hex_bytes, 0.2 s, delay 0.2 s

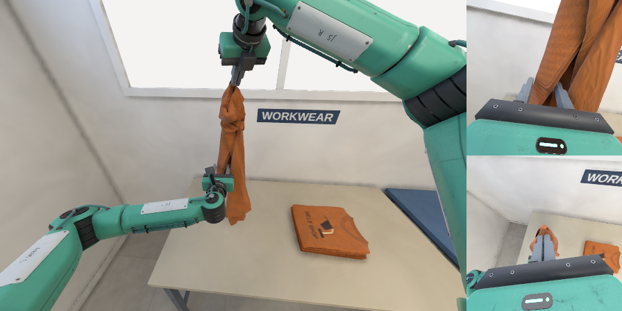R 8 68 500, -18 77 61, 96 -1 29, 2. L -50 400 515, 4 4 100, 100 0 -4, 45. Base. Head -2 33. Camera 885, 0 55 83, 100 0 0

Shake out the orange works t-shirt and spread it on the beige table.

800800800800800800FFF8017FF809800800800FFD800800800800800
